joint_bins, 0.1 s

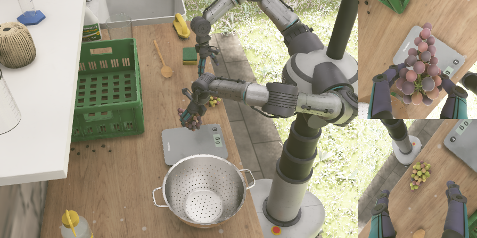R joints 142 24 16 91 -18 -65 -33, 344 -191 151, -17 22 -96, 74 67 3, 83, tips 0 -50 96, 8 49 97, -8 49 97. L joints 119 14 53 71 -55 -58 72, 453 62 153, 25 -17 -95, -86 -50 -14, 47, tips 0 33 96, 8 -22 97, -8 -29 97. Torso joints 353. Camera 559 908 1027, -6 -70 -71, -99 12 -4

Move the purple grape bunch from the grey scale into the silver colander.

128 128 128 128 128 128 128 255 128 128 128 128 128 128 128 128 128 134 139 128 132 127 122 128 100 128 128 128 128 128 128 128 128 128 128
